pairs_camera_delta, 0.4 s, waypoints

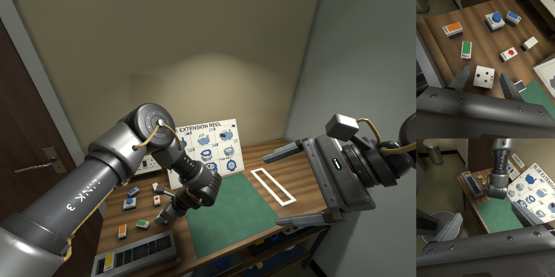R 130 92 306, -69 42 59, 3 -80 60, 110. L -177 293 633, -61 55 57, 35 -46 82, 67. Base. Camera 614, 0 -87 -49

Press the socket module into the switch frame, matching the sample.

R: position x=-1 y=+0 z=+1 | L: position x=+0 y=+13 z=+7 rotation rx=+0.0 ry=-0.5 rz=-0.1 grip=-10 | base forward=+0 left=+0 turn_left=+0.0
